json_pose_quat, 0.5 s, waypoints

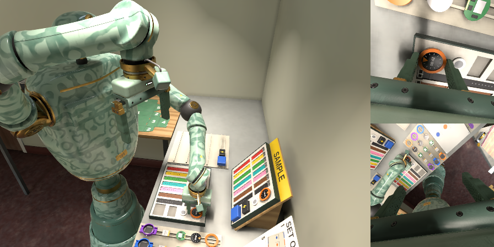R 463 -158 583, 3 0 -100, -10 -99 0, 110. L 476 58 41, 0 0 -100, -92 -40 0, 51. Base. Camera 790 -491 885, -46 70 -55, 83 55 -1
{"right": {"position": [0.463, -0.158, 0.583], "rotation": [0.002, -0.998, 0.052, -0.016], "gripper": 0.110}, "left": {"position": [0.476, 0.058, 0.041], "rotation": [0.000, 0.837, -0.547, -0.001], "gripper": 0.051}, "base": [0.000, 0.000, 0.000]}

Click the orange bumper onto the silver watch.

{"left": {"position": [0.477, 0.058, 0.035], "gripper": 0.066}}
